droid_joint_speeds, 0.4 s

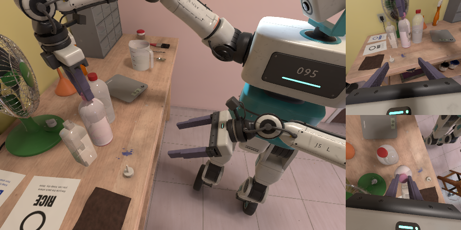R joints -28 133 0 60 -42 91 -8, 409 -583 232, -12 3 -99, 23 97 0, 30. L joints 85 3 -95 102 49 -33 -138, 375 -276 142, 18 -84 -51, -98 -21 0, 105. Torso joints 383. Camera 708 -153 601, -65 -28 -71, -43 90 4

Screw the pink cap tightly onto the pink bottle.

[0.06, 0.05, -0.25, -0.06, 0.34, -0.05, 1.39, 0.83, 0.00, 0.00, 0.00, 0.01, 0.00, 0.00, 0.00, 0.18, 0.000]
